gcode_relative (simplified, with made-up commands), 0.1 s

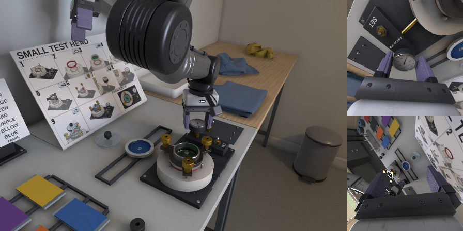R 375 42 315, 3 54 -84, 37 -79 -50, 94. L 39 161 81, 0 0 -100, 100 1 0, 55. Base. Camera 204 797 464, -13 -87 -49, -99 11 6

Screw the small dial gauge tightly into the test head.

T2 G91 G1 X0.0 Y-0.4 Z0.0 A0.0 B0.0 C11.8 S55.2
